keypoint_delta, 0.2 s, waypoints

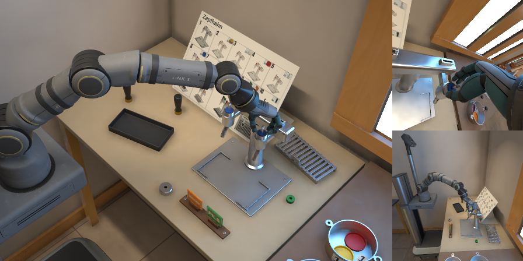R 185 935 874, 0 100 1, 100 0 -3, 26, tips 13 19 105, 20 57 106, 6 58 105. Base. Camera 1198, 1 73 68, 100 -1 0

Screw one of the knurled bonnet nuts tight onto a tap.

R500500500496500500505500500t500501500i500503500m500500500 B500500500
